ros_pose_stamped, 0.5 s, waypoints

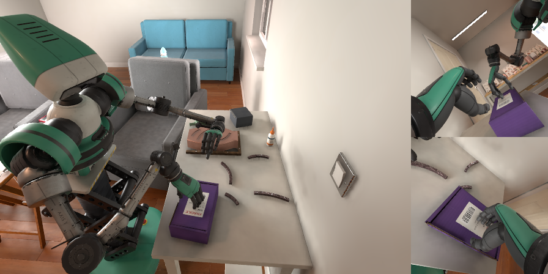R 453 -117 102, -14 2 -99, 98 -14 -14, 46, tips 15 17 125, 20 78 126, 4 77 125, -12 78 122, -27 80 109. L 511 57 178, -12 -85 -51, 12 49 -86, 59, tips 15 -10 124, 21 -84 126, 4 -84 125, -12 -84 122, -27 -87 110. Base. Camera 567 -642 803, -7 79 -61, 100 7 -2
right_pose: {position: {x: 0.4527, y: -0.1167, z: 0.1019}, orientation: {x: -0.755, y: -0.652, z: 0.047, w: 0.054}}
right_gripper: {position: 0.0459}
right_thumb: {thumb_x: 0.0153, thumb_y: 0.0166, thumb_z: 0.1246}
right_index: {index_x: 0.0205, index_y: 0.0781, index_z: 0.1259}
right_middle: {middle_x: 0.0038, middle_y: 0.0770, middle_z: 0.1252}
right_ring: {ring_x: -0.0121, ring_y: 0.0779, ring_z: 0.1217}
right_little: {little_x: -0.0272, little_y: 0.0798, little_z: 0.1092}
left_pose: {position: {x: 0.5108, y: 0.0571, z: 0.1779}, orientation: {x: -0.085, y: -0.864, z: 0.495, w: 0.023}}
left_gripper: {position: 0.0593}
left_thumb: {thumb_x: 0.0148, thumb_y: -0.0098, thumb_z: 0.1244}
left_index: {index_x: 0.0206, index_y: -0.0840, index_z: 0.1259}
left_middle: {middle_x: 0.0042, middle_y: -0.0841, middle_z: 0.1255}
left_ring: {ring_x: -0.0122, ring_y: -0.0838, ring_z: 0.1218}
left_little: {little_x: -0.0271, little_y: -0.0868, little_z: 0.1096}
base: {forward: 0.0000, left: 0.0000, turn_left: 0.000}

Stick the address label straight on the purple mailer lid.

right_pose: {position: {x: 0.4555, y: -0.0981, z: 0.1096}, orientation: {x: -0.755, y: -0.652, z: 0.046, w: 0.055}}
right_thumb: {thumb_x: 0.0154, thumb_y: 0.0158, thumb_z: 0.1247}
right_index: {index_x: 0.0205, index_y: 0.0778, index_z: 0.1259}
right_middle: {middle_x: 0.0038, middle_y: 0.0771, middle_z: 0.1251}
right_ring: {ring_x: -0.0121, ring_y: 0.0781, ring_z: 0.1217}
right_little: {little_x: -0.0272, little_y: 0.0801, little_z: 0.1092}
left_pose: {position: {x: 0.5130, y: 0.0630, z: 0.1829}, orientation: {x: -0.067, y: -0.866, z: 0.495, w: 0.031}}
left_gripper: {position: 0.0603}
left_thumb: {thumb_x: 0.0149, thumb_y: -0.0089, thumb_z: 0.1240}
left_index: {index_x: 0.0206, index_y: -0.0844, index_z: 0.1259}
left_middle: {middle_x: 0.0042, middle_y: -0.0847, middle_z: 0.1255}
left_ring: {ring_x: -0.0122, ring_y: -0.0850, ring_z: 0.1216}
left_little: {little_x: -0.0270, little_y: -0.0868, little_z: 0.1096}
base: {forward: -0.0001, left: -0.0001, turn_left: 0.000}
